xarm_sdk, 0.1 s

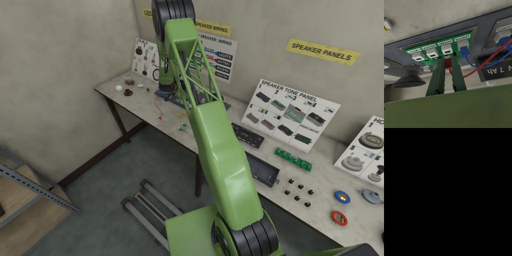R 967 -42 57, 33 -46 -82, 81 58 0, 15. Base. Camera 16 171 785, 65 -20 -74, -29 -96 0
arm.set_servo_cartesian([967.0, -41.8, 57.4, 180.0, 34.7, 125.4])
arm.set_gripper_position(121)
base.move(0.0, 0.0, 0.0)

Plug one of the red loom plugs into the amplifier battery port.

arm.set_servo_cartesian([970.2, -46.6, 54.8, 180.0, 35.0, 125.5])
arm.set_gripper_position(0)
base.move(0.0, -0.2, 0.0)
